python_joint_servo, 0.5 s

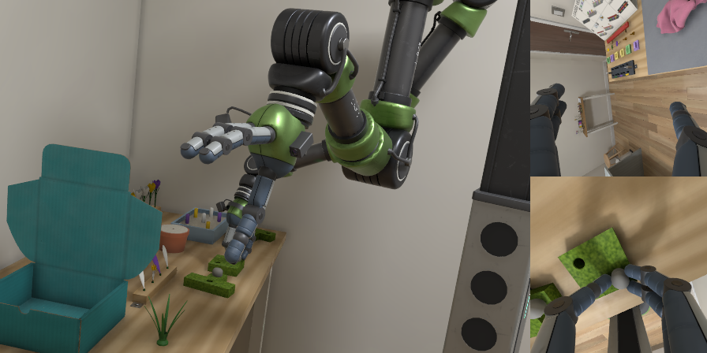R joints -18 20 44 44 -58 88, 521 -11 40, 0 -2 -100, -4 -100 2, 16, tips 0 -17 146, 12 16 147, -12 17 146. L joints 90 0 124 1 -109 1, 82 711 389, 1 83 -56, 2 -56 -83, 126, tips 0 75 145, 12 -74 147, -12 -74 147. Torso joints 842. Base. Camera -248 1177 534, 50 -84 -19, -84 -53 12
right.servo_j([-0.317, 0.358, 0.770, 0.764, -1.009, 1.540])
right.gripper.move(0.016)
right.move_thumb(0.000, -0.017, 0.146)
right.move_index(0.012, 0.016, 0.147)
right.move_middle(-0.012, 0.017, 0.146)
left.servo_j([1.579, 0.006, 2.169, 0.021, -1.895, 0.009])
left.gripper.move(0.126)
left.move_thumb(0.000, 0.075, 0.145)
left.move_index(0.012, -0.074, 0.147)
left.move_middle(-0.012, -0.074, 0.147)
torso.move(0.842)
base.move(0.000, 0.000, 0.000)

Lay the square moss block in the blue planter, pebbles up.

right.servo_j([-0.222, 0.127, 1.292, 0.659, -1.183, 1.818])
right.gripper.move(0.001)
right.move_thumb(0.000, -0.014, 0.144)
right.move_index(0.012, 0.014, 0.146)
right.move_middle(-0.012, 0.014, 0.145)
left.servo_j([1.580, 0.005, 2.171, 0.022, -1.896, 0.008])
